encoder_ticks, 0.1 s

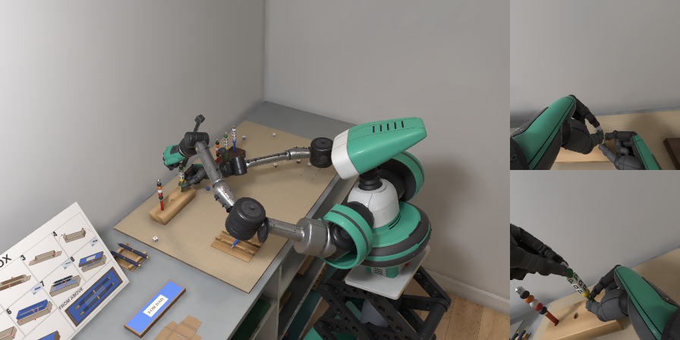R joints 107 -5 -93 52 44 -22 127, 720 260 75, 17 91 -37, 98 -18 1, 0, tips 17 37 125, 17 56 126, 6 45 63, -10 43 56, -22 42 51. L joints 138 46 -104 72 89 -66 64, 719 265 171, 18 -36 -92, -88 -47 1, 0, tips 16 -35 124, 16 -57 125, 7 -44 66, -10 -41 58, -21 -40 53. Torso joints 124. Base. Camera -311 1120 1092, 51 -63 -58, -78 -63 1
3266,1987,992,2640,2545,1793,3494,0,17,37,125,17,56,126,6,45,63,-10,43,56,-22,42,51,3616,2572,865,2870,3061,1298,2771,0,16,-35,124,16,-57,125,7,-44,66,-10,-41,58,-21,-40,53,124,0,0,2048

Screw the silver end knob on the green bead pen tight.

3267,1986,992,2640,2547,1794,3493,0,19,55,118,19,40,119,6,45,63,-10,43,56,-21,42,51,3573,2566,915,2775,3202,1315,2482,0,15,-43,122,17,-49,123,7,-44,64,-10,-41,58,-21,-41,52,123,0,0,2048
